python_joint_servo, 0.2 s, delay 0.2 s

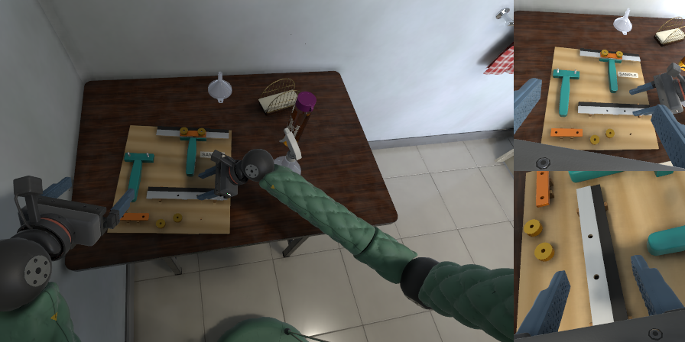R joints 1 19 -21 101 -131 58 -44, 663 -86 77, 37 63 -68, 86 -51 0, 62. L joints -1 11 -5 133 -144 78 -20, 628 140 365, 62 -54 -57, -65 -76 0, 110. Torso joints 926. Base. Camera 307 61 906, 34 -34 -88, -53 -84 12
right.servo_j([0.024, 0.331, -0.367, 1.768, -2.294, 1.013, -0.764])
right.gripper.move(0.062)
left.servo_j([-0.022, 0.193, -0.082, 2.319, -2.508, 1.361, -0.358])
left.gripper.move(0.110)
torso.move(0.926)
base.move(0.000, 0.000, 0.000)

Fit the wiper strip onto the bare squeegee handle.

right.servo_j([0.022, 0.332, -0.368, 1.764, -2.291, 1.007, -0.768])
